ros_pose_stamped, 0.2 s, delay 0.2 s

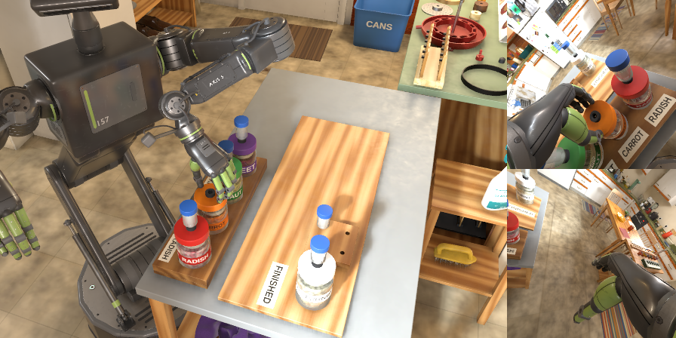R 359 -353 280, 0 0 -100, 100 0 0, 96, tips 15 -12 123, 21 106 124, 4 106 125, -13 107 122, -28 104 102. L 409 53 150, 2 1 -100, -99 -17 -2, 56, tips 12 -11 124, 21 -82 126, 4 -83 125, -12 -76 122, -28 -78 109. Base. Camera 1111 -414 991, -56 48 -68, 65 76 0
right_pose: {position: {x: 0.3593, y: -0.3527, z: 0.2801}, orientation: {x: -0.707, y: -0.707, z: 0.000, w: 0.002}}
right_gripper: {position: 0.0960}
right_thumb: {thumb_x: 0.0149, thumb_y: -0.0120, thumb_z: 0.1231}
right_index: {index_x: 0.0211, index_y: 0.1056, index_z: 0.1242}
right_middle: {middle_x: 0.0039, middle_y: 0.1063, middle_z: 0.1253}
right_ring: {ring_x: -0.0125, ring_y: 0.1067, ring_z: 0.1216}
right_little: {little_x: -0.0282, little_y: 0.1044, little_z: 0.1022}
left_pose: {position: {x: 0.4092, y: 0.0526, z: 0.1503}, orientation: {x: -0.764, y: 0.645, z: -0.004, w: 0.009}}
left_gripper: {position: 0.0560}
left_thumb: {thumb_x: 0.0123, thumb_y: -0.0114, thumb_z: 0.1243}
left_index: {index_x: 0.0211, index_y: -0.0820, index_z: 0.1256}
left_middle: {middle_x: 0.0040, middle_y: -0.0828, middle_z: 0.1246}
left_ring: {ring_x: -0.0123, ring_y: -0.0759, ring_z: 0.1215}
left_little: {little_x: -0.0276, little_y: -0.0777, little_z: 0.1090}
base: {forward: 0.0000, left: 0.0000, turn_left: 0.000}

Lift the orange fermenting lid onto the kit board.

right_pose: {position: {x: 0.3593, y: -0.3519, z: 0.2804}, orientation: {x: -0.707, y: -0.707, z: 0.000, w: 0.001}}
left_pose: {position: {x: 0.4081, y: 0.0525, z: 0.1591}, orientation: {x: -0.764, y: 0.645, z: -0.003, w: 0.008}}
left_gripper: {position: 0.0554}
left_thumb: {thumb_x: 0.0152, thumb_y: -0.0117, thumb_z: 0.1244}
left_index: {index_x: 0.0211, index_y: -0.0818, index_z: 0.1255}
left_middle: {middle_x: 0.0044, middle_y: -0.0818, middle_z: 0.1254}
left_ring: {ring_x: -0.0123, ring_y: -0.0829, ring_z: 0.1215}
left_little: {little_x: -0.0276, little_y: -0.0847, little_z: 0.1090}
base: {forward: 0.0000, left: -0.0002, turn_left: 0.000}
